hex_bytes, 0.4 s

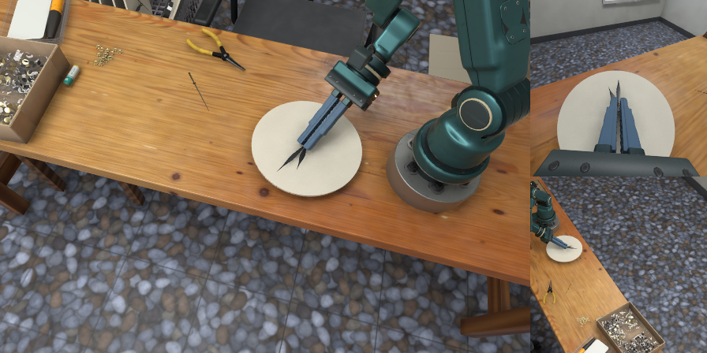R 95 534 346, -58 62 -53, -68 0 74, 4. Camera 1293, 3 89 46, 100 -4 0

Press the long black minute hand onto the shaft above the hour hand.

8497F87DB800800800E84
